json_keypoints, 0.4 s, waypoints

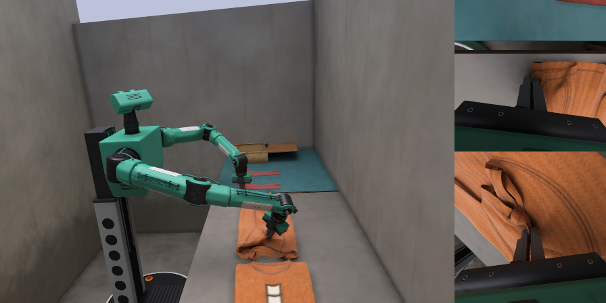R 715 -227 38, -35 30 -89, 68 -57 -46, 4. L 571 276 31, 1 1 -100, 98 -17 1, 2. Base. Camera 722 -1559 840, -12 95 -28, 99 10 -8
{"right": {"points": [757.1, -263.5, 144.5, 707.1, -220.7, 43.4, 723.1, -234.3, 32.5]}, "left": {"points": [569.8, 275.2, 150.9, 581.8, 274.3, 30.9, 560.1, 278.1, 30.8]}, "base": [0.0, 0.0, 0.000]}

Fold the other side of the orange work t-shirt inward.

{"right": {"points": [757.3, -263.9, 144.5, 708.0, -221.6, 43.0, 722.5, -234.0, 33.1]}, "left": {"points": [564.9, 276.1, 148.5, 576.3, 274.2, 28.6, 555.3, 277.9, 28.5]}}
